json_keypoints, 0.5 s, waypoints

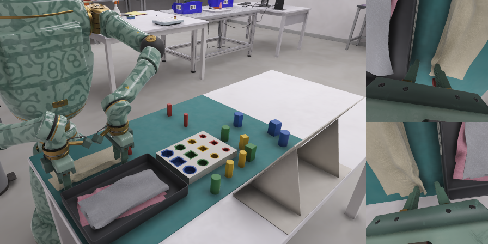R 486 -132 781, -6 0 -100, 100 0 -6, 38. L 489 63 782, -6 0 -100, -100 0 6, 38. Base. Camera 1206 -291 1367, -65 58 -49, 66 75 1
{"right": {"points": [493.3, -131.9, 900.6, 457.1, -131.7, 782.6, 515.0, -131.7, 779.1]}, "left": {"points": [495.7, 62.6, 901.4, 459.6, 62.7, 783.4, 517.5, 62.8, 779.9]}, "base": [0.0, 0.0, 0.000]}

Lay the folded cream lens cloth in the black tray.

{"right": {"points": [480.9, -131.6, 920.6, 448.3, -131.2, 801.5, 506.4, -131.1, 799.8]}, "left": {"points": [481.4, 61.7, 921.8, 450.2, 62.0, 802.4, 508.1, 62.0, 801.3]}}
